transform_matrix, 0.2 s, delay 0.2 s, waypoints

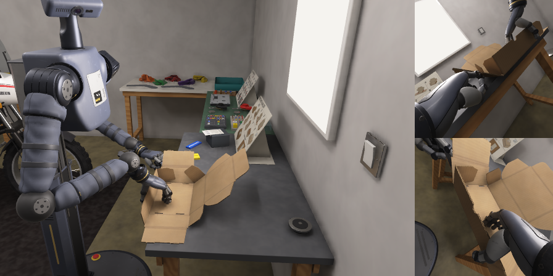R 321 -76 820, -5 -5 -100, 82 58 -7, 70, tips 15 5 124, 21 89 125, 4 90 125, -12 89 122, -28 91 108. L 298 191 803, 51 -32 -80, -67 43 -60, 0, tips 33 -78 95, 28 -109 122, 6 -40 64, -10 -37 59, -21 -37 55. Base. Camera 541 -1059 1487, -2 93 -37, 100 2 2
right matrix: -0.577 0.815 -0.052 0.321 0.817 0.575 -0.048 -0.076 -0.009 -0.070 -0.998 0.820; gripper: 0.070; thumb: 0.015 0.005 0.124; index: 0.021 0.089 0.125; middle: 0.004 0.090 0.125; ring: -0.012 0.089 0.122; little: -0.028 0.091 0.108
left matrix: -0.535 -0.672 0.512 0.298 -0.845 0.430 -0.318 0.191 -0.007 -0.603 -0.798 0.803; gripper: 0.000; thumb: 0.033 -0.078 0.095; index: 0.028 -0.109 0.122; middle: 0.006 -0.040 0.064; ring: -0.010 -0.037 0.059; little: -0.021 -0.037 0.055
base: 0.000 0.000 0.000

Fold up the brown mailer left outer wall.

right matrix: -0.571 0.816 -0.092 0.317 0.821 0.567 -0.062 -0.078 0.001 -0.111 -0.994 0.810; gripper: 0.071; thumb: 0.015 0.005 0.125; index: 0.021 0.090 0.125; middle: 0.005 0.094 0.127; ring: -0.012 0.090 0.122
left matrix: -0.752 -0.527 0.396 0.312 -0.659 0.603 -0.450 0.175 -0.002 -0.599 -0.800 0.824; index: 0.029 -0.113 0.121; middle: 0.006 -0.041 0.064; ring: -0.010 -0.038 0.059
base: 0.000 0.000 -0.001
